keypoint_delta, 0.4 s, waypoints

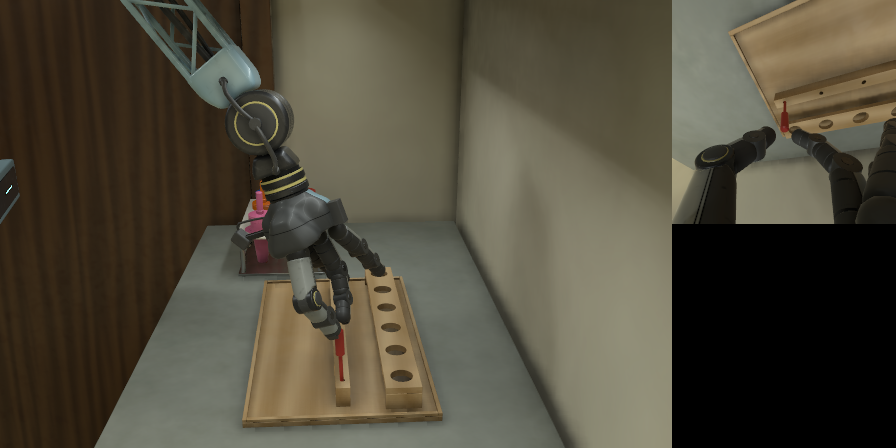R -10 432 859, 33 94 -13, 33 2 94, 20, tips 0 -23 176, 30 125 157, 0 20 178, -30 124 157. Camera 570, -1 33 94, 100 2 0

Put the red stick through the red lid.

R501521501506500517492499478t500508500i500501500m500493500r500500500
